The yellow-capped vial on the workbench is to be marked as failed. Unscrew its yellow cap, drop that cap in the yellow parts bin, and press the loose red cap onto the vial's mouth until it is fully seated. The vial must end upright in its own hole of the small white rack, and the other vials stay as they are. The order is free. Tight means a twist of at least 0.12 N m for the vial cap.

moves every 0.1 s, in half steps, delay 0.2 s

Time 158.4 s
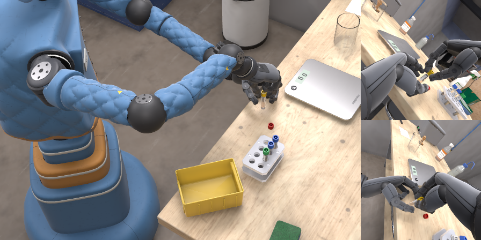C551 R539831539501600500596499529010t517531624i524555624m506560625r486543557e462772475 L539840539519510402402500481032t517478623i526429624m506429625r487460566e445825626

R496494502t500498500i500503500m500503500
R496478500t500493500i501511500m500508500r500499503
R497462499501500497500t500489500i501515500m500511500r500499505e496482502
R496458500502502492500t500492500i501513500m500509500r500499505
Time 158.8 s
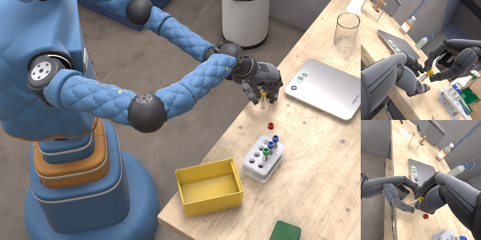C551 R539831539501600500596500529015t517529624i525558624m506563624r486542557e462772475 L539840539519510402402500481032t517478623i526429624m506429625r487460566e445825626

R491460500503506485500r500499505
R488470499505510479500r500499505
R486478499505512475500
R484490500504512470500
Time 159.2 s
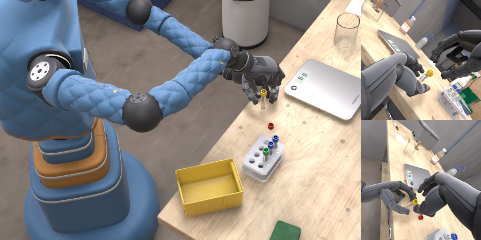C551 R539822538509600501596491526037t517520624i526573624m506573624r487541564e459768473 L539840539519510402402500481032t517478623i526429624m506429625r487460566e445824626

R484500500506512469500r500500501
R484512500507512471500
R485516497505512472500
R486514499504512473500
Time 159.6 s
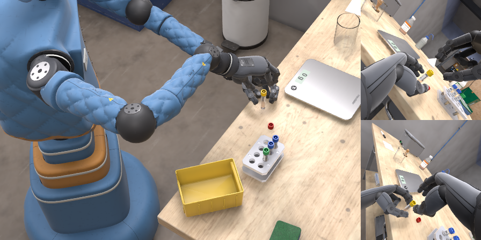C551 R536822538533594504593467515037t516520624i526573624m506574624r487540567e455773466 L539840539519510402402500481032t517478623i526429624m506429625r487460566e445824626

R487510500504510478500e504522498
R489508501503506485500e503514501 Le502498499
R494504501502504487500e504512503
hold
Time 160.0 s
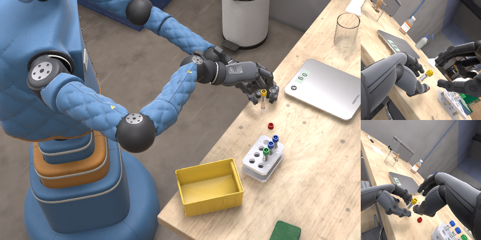C551 R535825537548587504587451507037t516520624i526573624m506574624r487540567e455778464 L539841539519510402402500481032t517478623i526429624m506429625r487460566e445825626

hold
hold
hold
hold
Rt505502500i500504501m500501500
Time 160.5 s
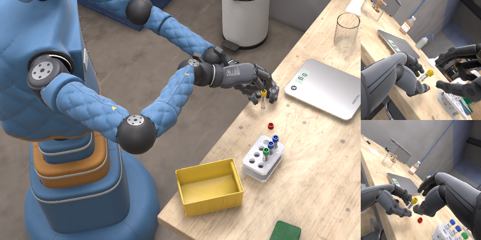C551 R534825537551586504586449506037t516520624i526573624m506574624r487540567e455778464 L539840539519510402402500481032t517478623i526429624m506429625r487460566e445825626

Rt530516498i502520500m500513503r500499507
Rt549537486i504541493m500536502r500509533
Rt545555469i506556477m500557492r497550551
Rt517561457i505545475m500561475r492593528
Rt491548465i503523483r492591493
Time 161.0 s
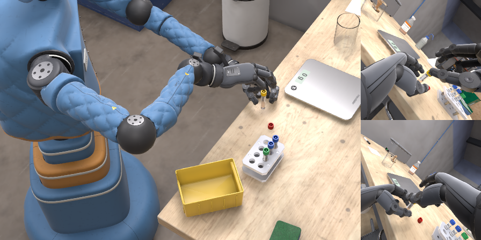C551 R534825537551586504586449506044t568554610i530616617m506612627r487552605e455778464 L539840539519510402402500481032t517478623i526429624m506429625r487460566e445825626

Rt486526481i501507493
Rt492509494i501504495m500506494
Rt494504498r499505495
R496506502
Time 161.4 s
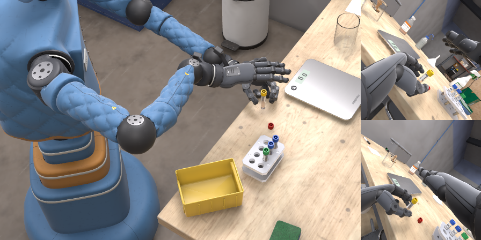C551 R534825537551586504586449506029t563600576i533640600m506651604r478641600e455778464 L539840539519510402402500481032t517478623i526429624m506429625r487460566e445825626

R496520502t497502499
R498534501
R498542501500502500500
R498546501t501500500
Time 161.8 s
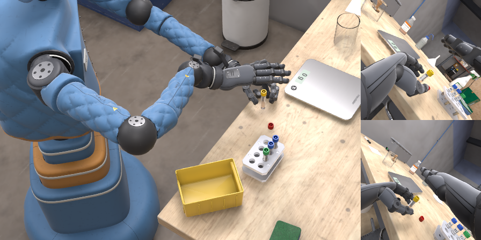C551 R534830537551586504586449506028t559603574i533643597m506653601r478644597e456781465 L539840539519510402402500481032t517478623i526429624m506429625r487460566e445825626

R498546501
R498540501e510514510
R496530502e508510511
R496516502t498501500
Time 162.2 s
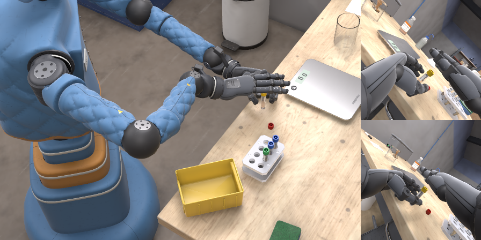C551 R535839537551586503586449505029t560602574i533643596m506653601r478644597e457785466 L539840539519510402402500481032t517478623i526429624m506429625r487460566e445825626

hold
hold
Rt501500500
hold
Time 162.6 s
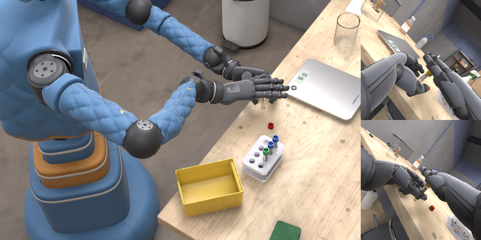C551 R534843537551586504586449505028t559603574i533643596m506653602r478644597e458787467 L539840539519510402402500481032t517478623i526429624m506429625r487460566e445824625

hold
Rt499500500
R498494501
Rt498501500
Rt497501500
hold
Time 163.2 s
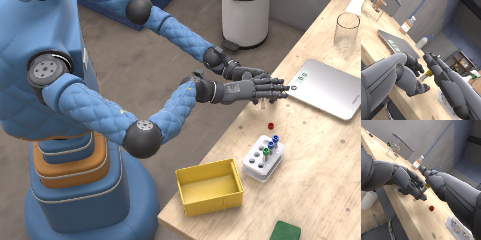C551 R535843537551586504586449505030t561602574i533643596m506653602r478644597e458787467 L539840539519510402402500481032t517478623i526429624m506429625r487460566e445824625

hold
Re501510502
Re498524496
Re494538494
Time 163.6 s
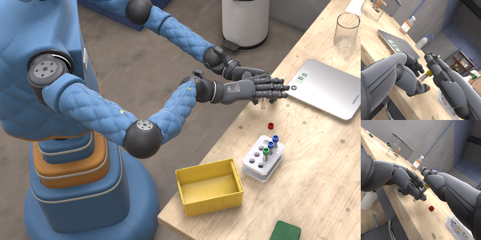C551 R535842537551586503586449505029t558603574i533643596m506653602r478644597e457787466 L539840539519510402402500481032t517478623i526429624m506429625r487460566e445824625

Re493542495
Re492540498
Re493538499
R499498503e493538499
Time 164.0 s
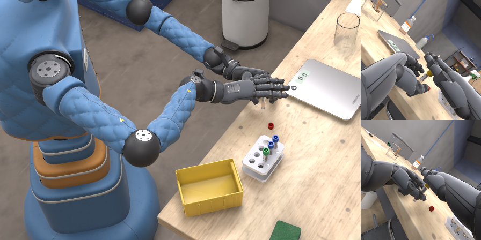C551 R535842537551586503586449505029t558603574i533643596m506653602r478644597e456793465 L539840539519510402402500481032t517478623i526429624m506429625r487460566e445824626

Re494540501
Re494536501
hold
hold
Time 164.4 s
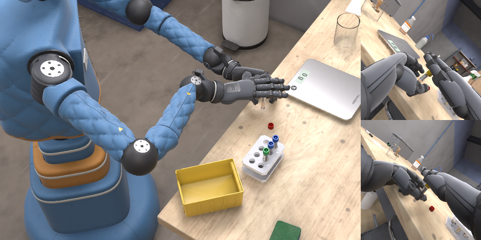C551 R535843537551586503586449505029t558603574i533643596m506653602r478644597e454801464 L539840539519510402402500481032t517478623i526429624m506429625r487460566e445824626

hold
hold
R496508502 L496496505t500495500i500503500m500504500
R496520500 L497496506
R496520502 Li500503500
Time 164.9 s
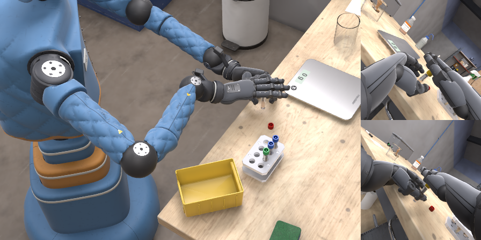C551 R535843537551586504586449505029t558603574i533643596m506653601r478644597e453804464 L539840539519510402402500481032t517477623i526429624m506429625r487460566e445824626

R496512502 Li500500501
R496508502 Lt500493499i500502500m500503499r500500498
R498506501 Lt500501500i500499500m500501500r500500501
R499506503 Lt500502500i500502500r500500501
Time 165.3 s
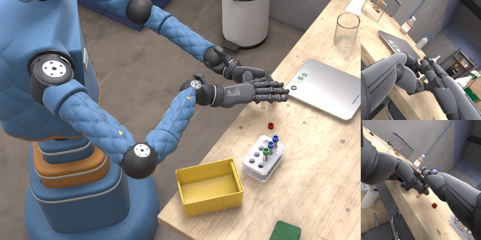C551 R535847537551586504586449505029t558603574i533643596m506653602r478644597e453806464 L540841540519510402402500481024t517473623i525432625m506433624r487460566e445824626

R496506502 Li500501500
R496508502
R497510499
R497512499498500501500
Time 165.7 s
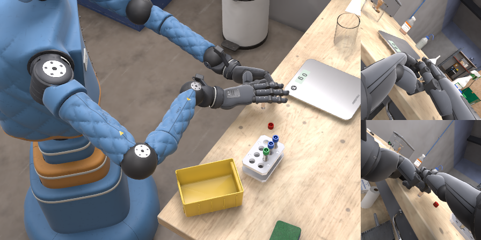C551 R535849537551586504586448505029t558603574i533644595m506653602r478644597e453807465 L540840540519510402402500481023t517473623i525433625m506434624r487460567e445824626

R497514499i500498503 L496496502
R497514499
hold
Ri499496505
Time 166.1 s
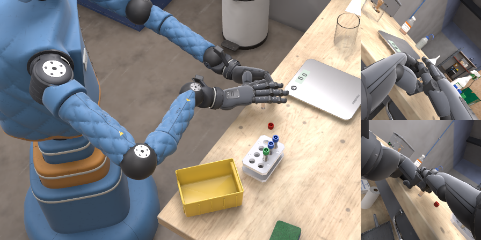C551 R535849537552585504585448506030t558603574i534645593m506653601r478644597e453807465 L539840540519510402402500481023t517473623i525433624m506434624r487460567e445824626

hold
Ri499495506m500500499
Ri499495507
Ri499494507
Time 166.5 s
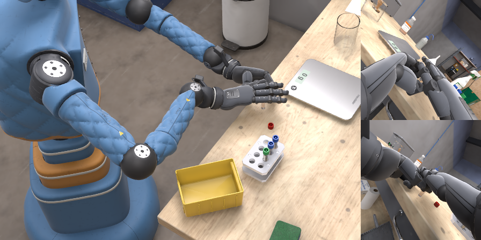C551 R535849537553585504585447506030t558603574i534645594m506653601r478644597e453807465 L540840540519510402402500481023t517473623i525433624m506434624r487460567e445824626

Ri499494507m500500501
R496516497i499495505m500500501
Ri499495505
L496496502
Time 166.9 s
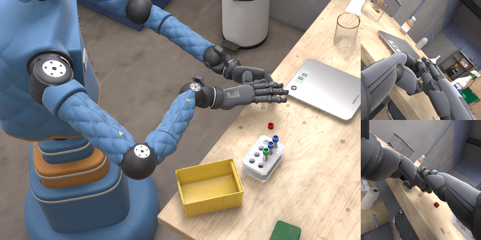C551 R535849537553585504585447505029t558603574i533643597m506653601r478644597e453807465 L540840540519510402402500481023t517473623i525433624m506434624r487460567e445824626

Ri499495506m500500499
R496518497
R495522496m500499500 L496496502
R494530494i500496504m500500501
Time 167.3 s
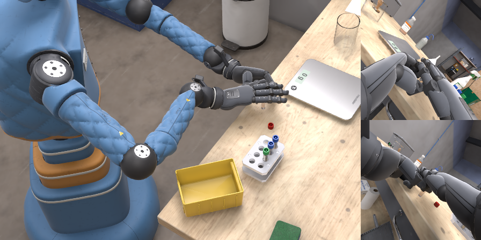C551 R535849537553585504585447506028t558603574i533642597m506653601r478644597e453807465 L540840540519510402402500481023t517473623i525433624m506434624r487460567e445824626

R494538494
R494546494
R494552494i499495506m500499501
R494554494i499493509m500499501
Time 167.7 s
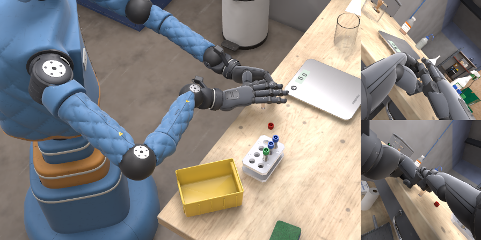C551 R535849537554584504584446505030t558603574i533643595m506654600r478644597e452808465 L539840540519510402402500481023t517473623i525433624m506434624r487460567e445823626

hold
R494552494m500497504
Rm500496505
Ri499489513
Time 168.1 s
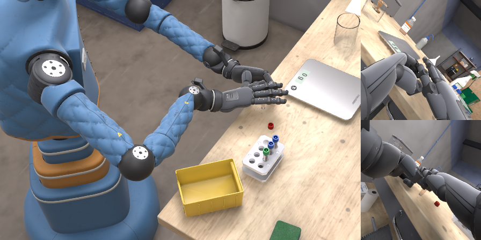C551 R535850537556583505583444505032t558603574i534647591m506655598r478644597e452809465 L539840540519510402402500481023t517473623i525433624m506434624r487460567e445823626

R493552495498502513500i499489514 L502498499
R494552497502502512500i498488514m500496504 L503500496
R493554499506502515500i498487515
R493554499506502515500i498488514m500497503 L502500499
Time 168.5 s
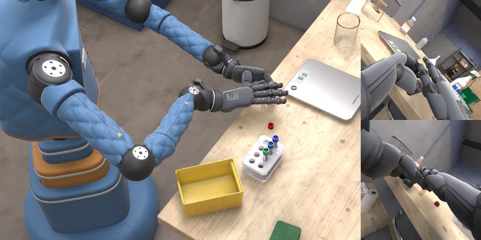C551 R535850537556582506582443504031t558603574i534647591m506653601r478644597e452809465 L539840540519510402402500481023t517473623i525433624m506434624r487460567e446822625

R495554498505500513500i498488514 L502500499
Ri498487514
Ri498486516
Ri498485515m500499501
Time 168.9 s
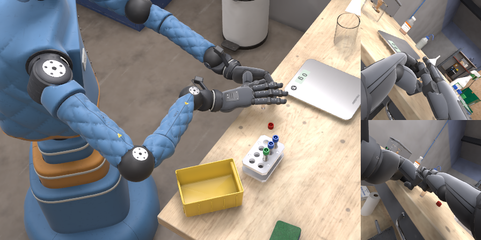C551 R535850539556582511583444501030t558603574i534646592m506651603r478644597e452810465 L540840539519510402402500481023t517473623i525433624m506434624r487460567e446822624

Ri498487514
Ri498486514m500500501
hold
Rm500499501 L504500498
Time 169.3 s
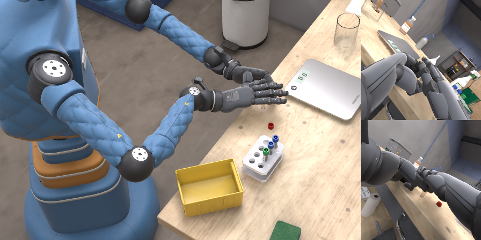C551 R535849539556582511583444501028t558603574i533644595m506651603r478644597e452810464 L540840539519510402402500481023t517473623i525433624m506434624r487460567e446822624

Rm500499502
Rm500498502
Rm500498502
L500500500
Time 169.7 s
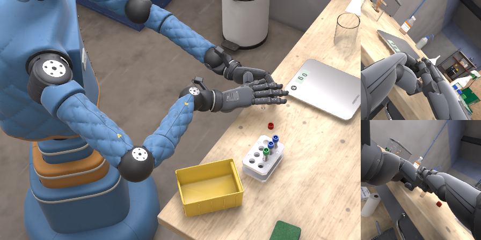C551 R535849539556582511583444501029t558603574i533642597m506654601r478644597e452810464 L540840539519509402402500481023t517473623i525433624m506434624r487460567e446821623

hold
R492550493496502514500
R492544493494502515500
R493538492493502513500i499489511m500499501
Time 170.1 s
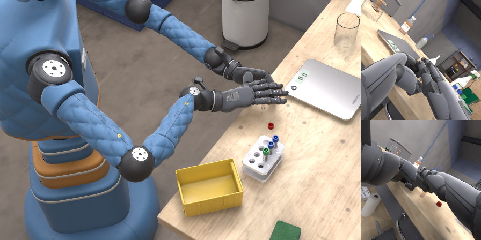C551 R535849539556582511583444501028t558603574i533642597m506652602r478644597e452810464 L540841539519510402402500481023t517473623i525433624m506434624r487460567e446821623

R493532492492500511500
R494526494
R494522494494502510500i499491510 L498498501
R496518493493502508500i499492508
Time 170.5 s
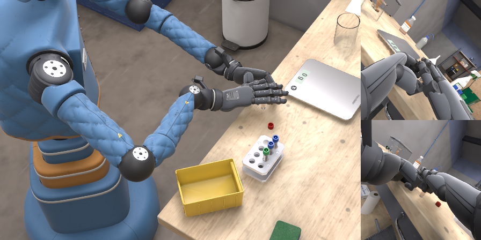C551 R535849538555583509583445502027t558603574i533640599m506652602r478644597e452809464 L540841539519510402402500481023t517473623i525433624m506434624r487460567e446821623

R496516493493502508500i499491509m500501499e506492503
R494516494495502507500i499493507
R494516494495500507500m500501499
R494514494i500497502
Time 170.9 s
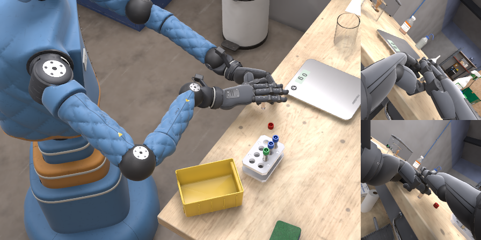C551 R535847537554584505584446504026t558603574i533638603m506652602r478644597e453807464 L541841539519510402402500481023t517473623i525433624m506434624r487460567e446821623

R495512496496500505500i500498502
R496510497i500499501
R496510497i500499500
Ri500499499 Lt499499500
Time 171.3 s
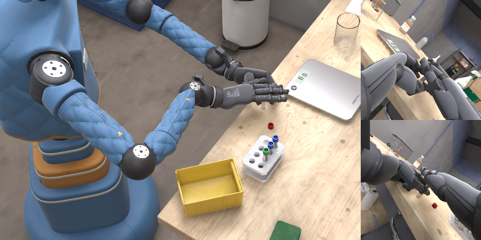C551 R535847537553585504585447505026t558603574i533637603m506653602r478644597e453806464 L541841538519510402402500481024t517474623i525433624m506434624r487460567e446821623

Ri500500499
Ri500500498
Ri500501497
Ri500501497 Lt500498500
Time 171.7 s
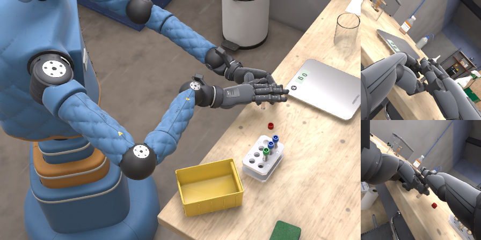C551 R535847537553585504585447505026t558603574i533638603m506653602r478644597e453806464 L541841538519510402402500481024t517474623i525433624m506434624r487460567e446821623

Ri500501496
Ri500501496 L493496504
Ri500501496 L491496505
R496498502i500500498
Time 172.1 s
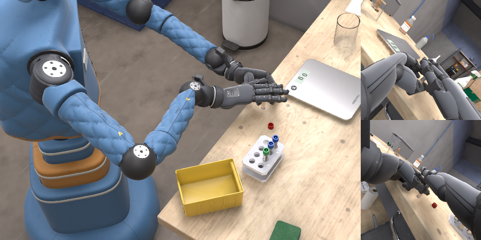C551 R535848536552585503585448505027t558603574i533640600m506653602r478644597e453807464 L541841538519510402402500481023t517473624i525433624m506434624r487460567e446821623

Ri500501498 L490496503
Ri500500501 Lt500501500
Ri500501501
hold
